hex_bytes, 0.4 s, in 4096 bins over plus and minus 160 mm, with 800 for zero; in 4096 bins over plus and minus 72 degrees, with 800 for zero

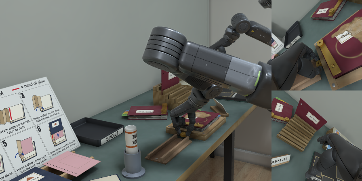R 357 308 1467, 0 100 0, -82 0 57, 96, tips 15 -12 123, 21 106 124, 4 106 125, -13 107 122, -28 104 102. L 148 470 1098, -1 100 1, 81 1 -58, 9, tips 15 -30 124, 15 -64 125, 6 -44 64, -10 -41 57, -22 -41 51. Base. Camera 495, -2 26 96, 100 6 0

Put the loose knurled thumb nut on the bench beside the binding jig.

8008008008008008000008008008008008008008008008008008008008008008007FE7F9795800800800FFF8008008008008008008007F67F47F47F77F9800800800800800800
